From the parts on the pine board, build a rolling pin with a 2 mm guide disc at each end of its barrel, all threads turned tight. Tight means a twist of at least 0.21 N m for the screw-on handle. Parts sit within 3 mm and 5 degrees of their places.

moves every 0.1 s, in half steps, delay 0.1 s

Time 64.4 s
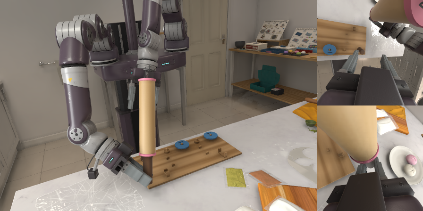C522 R488603371576560476500463407025e442504414 L482570415473590466411463472068e509461474

L479572510543502523500
L482572513546504503500
L494566513539504480500
L502556511525504461500
L505542508509502456500
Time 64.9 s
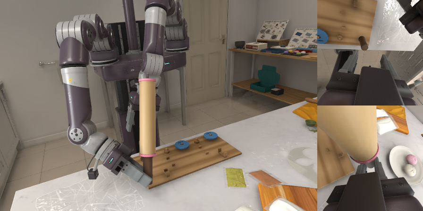C522 R488603371576560476500463407025e442504414 L479587417474597499411476462068e507478464

L505530503500500460500
L504518500497500472500
L503506502496500488500
hold
hold
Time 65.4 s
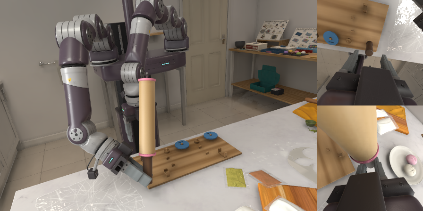C522 R488603371576560476500463407025e443504414 L479593417500600500407500462068e498487463

L501498503
hold
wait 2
L503512502500500500470
L506526502
L505532503
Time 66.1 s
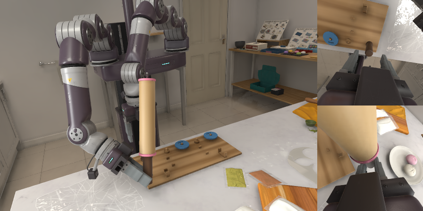C522 R488603371576560476500463407025e442504414 L480595417500600500407500462053e497487463

L504534505
L501532503498500499500
L501530503
L501528503
L502526504
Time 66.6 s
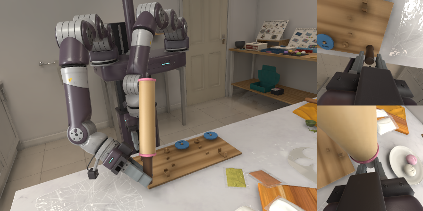C522 R488603371576560476500463407025e442504414 L480604417500600500407500462038e497495461

L502516504
hold
L501498503
hold
L501498503500500500462
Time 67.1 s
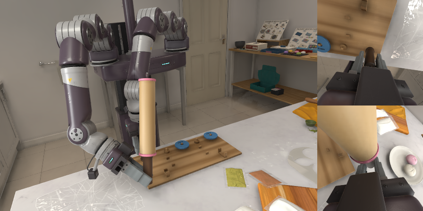C522 R488603371576560476500463407025e442504414 L480608417500600500407500462038e497499461

hold
hold
hold
L501492503
L501472503
L502448504500496500500
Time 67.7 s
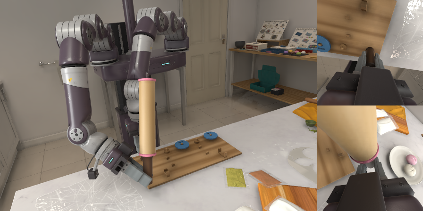C522 R488603371576560476500463407025e442504414 L480607417500600500407500462026e497498461

L507428507500476500500
L515418510500456500500
L523418512500446500500
L531420515500444500500
L536422518500444500500
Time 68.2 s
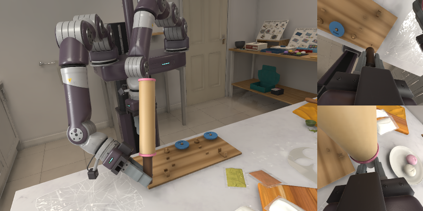C522 R488603371576560476500463407025e442504414 L484587418500600498425499434026e500482464

L536424518500442500500
L536424518499442502500
L534424517498444503500
L534424517496444502500
L534424517496444502500
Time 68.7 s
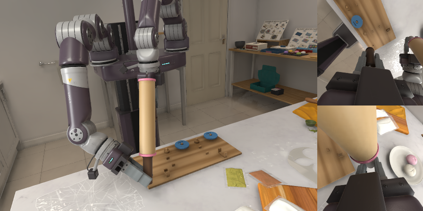C522 R488603371576560476500463407025e442504414 L494565422499600495474495404026e508460475

L535426515495444504500
L535426515494444506500
L535426515493444507500
L534426514491444506500
L532426513490446508500
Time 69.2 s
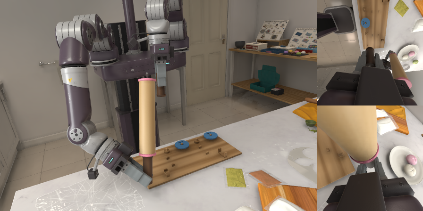C522 R488603371576560476500463407025e442504414 L502547425497599488521488403026e514448485

L530426509489446510500
L518424495487448513500
L503428476484452514500
L484444461484458514500
L469460452487464513500
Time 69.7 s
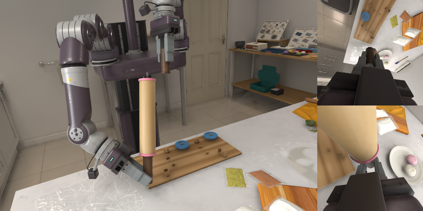C522 R488603372576560476500463407025e442504414 L506528423495596473565483426026e519439498

L464470448489468514500
L464476448490470515500
L467480455490474515500
L471482464492482512500
L483488482496490507500
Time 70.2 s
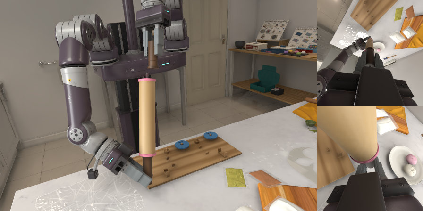C522 R488603371576560476500463407025e442504414 L497521409492593463585487448026e516442494

hold
hold
hold
hold
L501498503
L499498502
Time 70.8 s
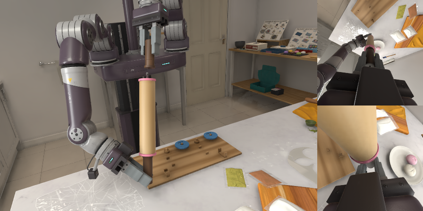C522 R488603371576560476500463407025e442504414 L495521407491592462586488451026e515443492

L494500491498500499500
L490502482497500498500
L492508483
L498512489
L499514494
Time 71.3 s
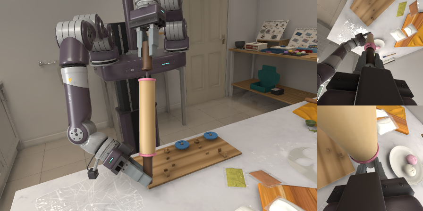C522 R488603371576560476500463407025e442504414 L493522403492592461586486451026e514445489

L499514497
L501512498
L501510498
L500506500
hold
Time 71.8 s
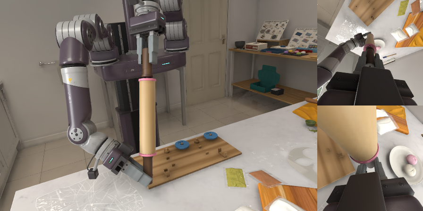C522 R488603371576560476500463407025e442504414 L493526401492592461586487451026e513447487

hold
L501500503495542482500
L501500503491584466500
L501500503491598459500
L501502503489600457500
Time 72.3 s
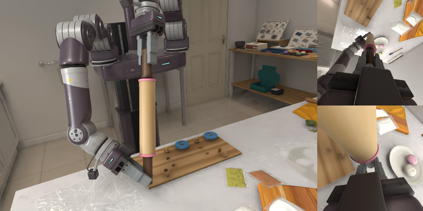C522 R488603371576560476500463407025e442504414 L493526401492592461565475428026e513447486

L502502504489602457500
L502500504489602457500
L501500506489600457500
L500500504491600459500
L501500503492602457500
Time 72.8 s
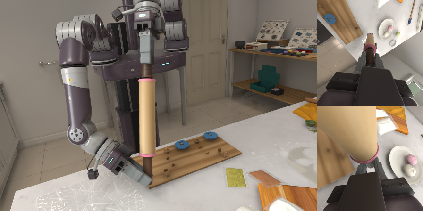C522 R488603371576560476500462407025e442504414 L493526401492592461459461417026e513447486

L501502503492600457500
L502502504491600459500
L501500506491600459500
L501500506489600457500
L501500506490600456500
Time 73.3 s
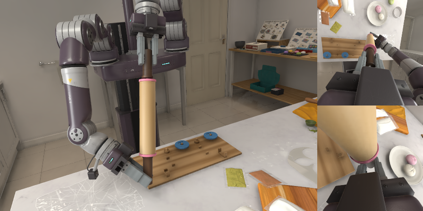C522 R488603371576560476500462407025e443504414 L493526401492592461401488493026e513447487

L502500504492600457500
L501500503491600459500
L502500504491600459500
L502500504490600456500
L502500504489600457500
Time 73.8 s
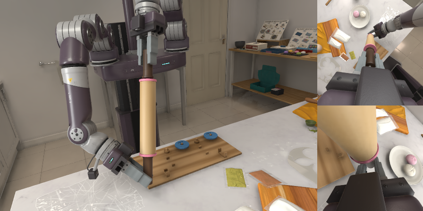C522 R488603371576560475500462407025e443504414 L493526401492592461432523569026e513447486

L502500504491598459500
L502500504489598457500
L502500504489600457500
L501498503490600456500
L501498503489600457500
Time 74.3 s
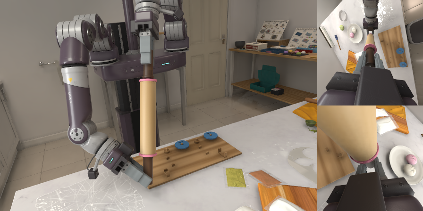C522 R488603371576560476500463407025e443504414 L493526401492592461527540588026e513447486

L502500504489600457500
L502500504489600457500
L502500504489600457500
L501498503492592461500
L501498503495556475500
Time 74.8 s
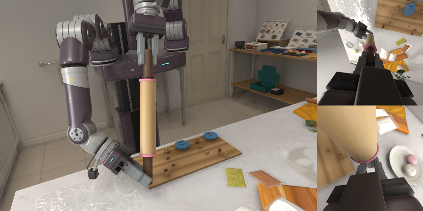C522 R488603371576560476500463407025e443504414 L493526401492592461598513512026e513447486

L501500503497520491500
hold
hold
L502498504500498500510
hold
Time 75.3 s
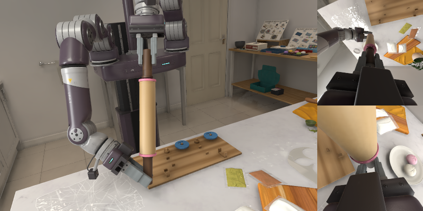C522 R488603371576560476500463407025e443504414 L493526401492592461600506495026e513447486

hold
L501498503
L501498503501494503500
L501498503503458518500
L502498504506420535500
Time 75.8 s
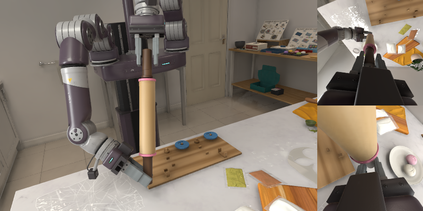C522 R488603371576560476500463407025e442504414 L493527401493592461599512509036e513448486

L501498506507402540500
L501496506509398541500
L500496504509398541500
L501498503508400543500
L502498504508400543500
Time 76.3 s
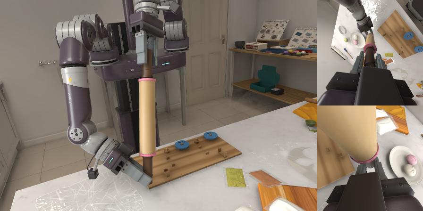C522 R488603371576560476500463407025e442504414 L493526401492592461541539583036e513448486

L502498504509400541500
L501498506509400541500
L501498506508398543500
L500498504508398543500
L501498503511400543500
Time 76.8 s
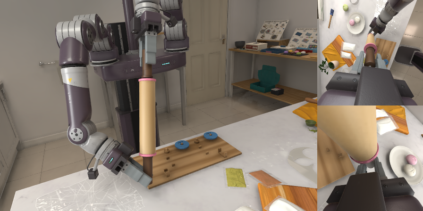C522 R488603371576560476500463407025e442504414 L493526401493592460441528576036e513448487

L502498504511400543500
L502498504508400543500
L500496504506400542500
L501496506509400541500
L501498506511400543500
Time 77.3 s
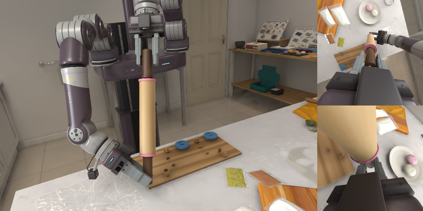C522 R488603371576560476500463407025e442504414 L493526401493592461400494504036e513448487

L501500503508398543500
L501498503508398543500
L502498504508400543500
L502498504509400541500
L501498506509400541500
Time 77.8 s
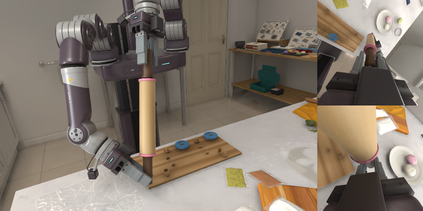C522 R488603371576560476500463407025e442504414 L493527401493592461458462418036e513448486

L500498504508400543500
L500498504508398543500
L502498504509398541500
L502496504509400541500
L501496503508400543500
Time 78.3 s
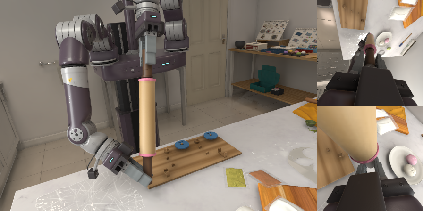C522 R488603371576560476500463407025e442504414 L493527401493592462548469418036e513448486

L500498504506406539500
L501498506504442524500
L501496506502480508500
hold
L501498503
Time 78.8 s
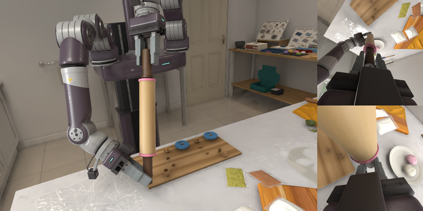C522 R488603371576560476500463407025e442504414 L493526401492592461589489456036e513448487

L501498503500500500464
hold
hold
hold
L502498504498508496500
L502498504495542482500
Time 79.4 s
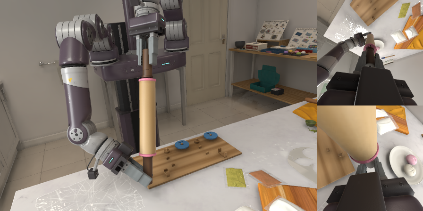C522 R488603371576560476500463407025e442504414 L493526401492592461589488455026e513448486

L502498504493580467500
L501498503491598459500
L500498504491602459500
L501498506491602459500
L501498506491600459500
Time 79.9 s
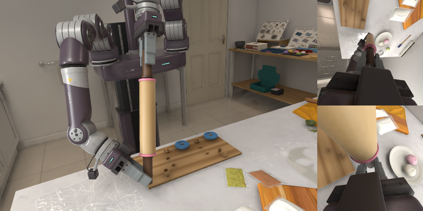C522 R488603371576560476500463407025e442504414 L493527401492592461523464410026e513448487

L502498504491600459500
L502498504492602457500
L501498506492602457500
L501498506491600459500
L501498506492600457500
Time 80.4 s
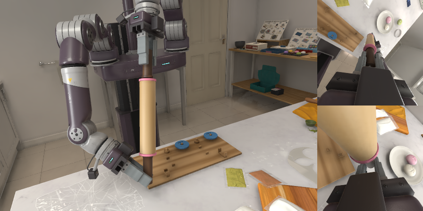C522 R488603371576560476500462407025e442504414 L493526401492592461435465432026e513448487

L501498506490602456500
L502498504490602456500
L502496504492600457500
L502496504492600457500
L501498506490600456500
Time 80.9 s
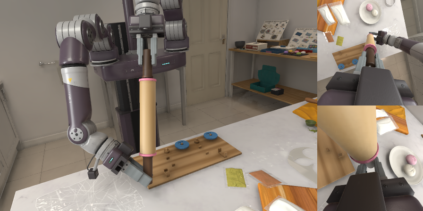C522 R488603371576560476500462407025e443504414 L493526401492592461402500519026e513448486

L501498506490600456500
L502496504492600457500
L502496504490600456500
L502498504490600456500
L502498504490602456500
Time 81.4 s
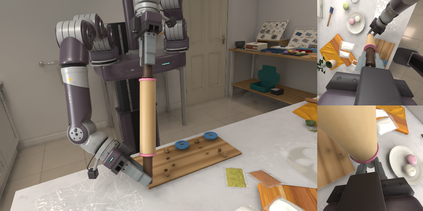C522 R488603371576560476500463407025e443504414 L493527401492592461465534587026e513448486

L502496504489602457500
L501496506489600457500
L501496506489600457500
L502496504490600456500
L502496504490600456500
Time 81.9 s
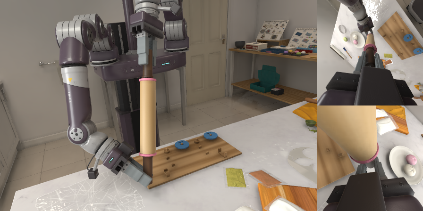C522 R488603371576560476500463407025e443504414 L493527401492592461571532562026e513448486

L502496504489600457500
L502496504492594461500
L502496504495558475500
L501496506497520491500
hold
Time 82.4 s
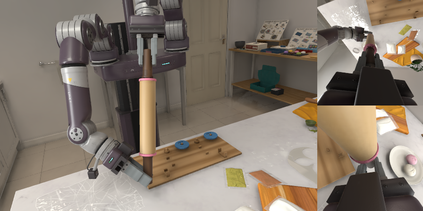C522 R488603371576560476500463407025e442504414 L493527401492592461600507496026e513448486

L502496504500500500500
hold
hold
hold
hold
L501496506
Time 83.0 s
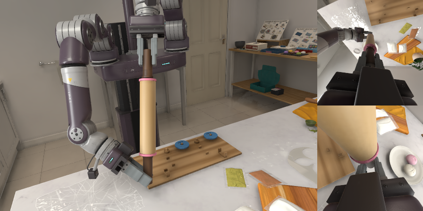C522 R488603371576560476500463407025e443504414 L493527401492592461600506494026e513448486

L500494507
hold
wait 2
L502496504500500500510
hold
hold
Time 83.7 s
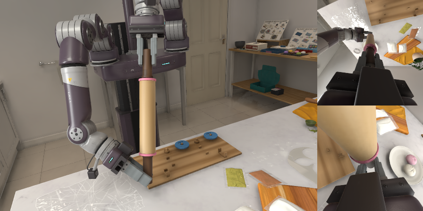C522 R488603371576560476500463407025e442504414 L493526401492592461600506494036e513448487

L501498506
L501498506502478508500
L501498506504436527500
L501498506508408539500
L501498506509400541500
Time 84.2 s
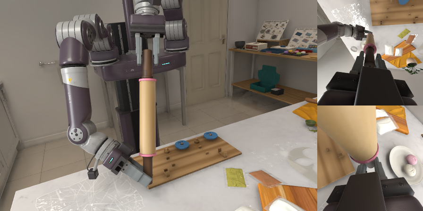C522 R488603371576560476500463407025e442504414 L493526401492592461595519525036e513448487

L501498503509400541500
L501498503508400543500
L502498504508398543500
L501498506509398541500
L500498504509400541500
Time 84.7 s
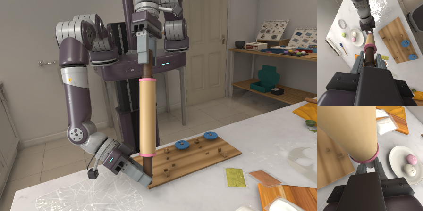C522 R488603371576560476500463407025e442504414 L493526401492592461531540586036e513448487

L501498503508400543500
L502498504508400543500
L501498506511398543500
L501498506511398543500
L501498503508400543500
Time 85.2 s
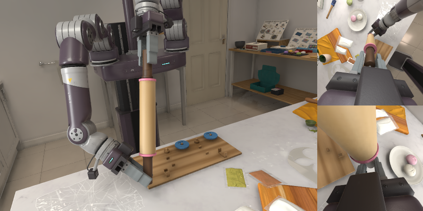C522 R488603371576560476500463407025e442504414 L493526401493592461427521564036e513448487

L501498503508400543500
L501498506509400541500
L501498506509400541500
L501498503508398543500
L501498503508398543500
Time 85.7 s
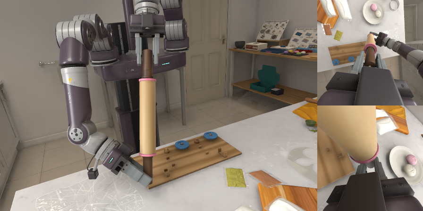C522 R488603371576560476500463407025e442504414 L493526401493592461402486485036e513448487

L501498506508400543500
L501496506508400543500
L502496504509400541500
L501498503509400541500
L500498504508400543500
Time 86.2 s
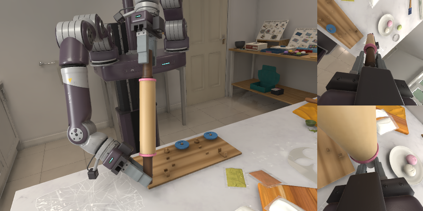C522 R488603371576560476500463407025e442504414 L493526401493592461467461414036e513448487

L501498506508400543500
L502498504509398541500
L502498504509398541500
L500498504508400543500
L500498504506422532500
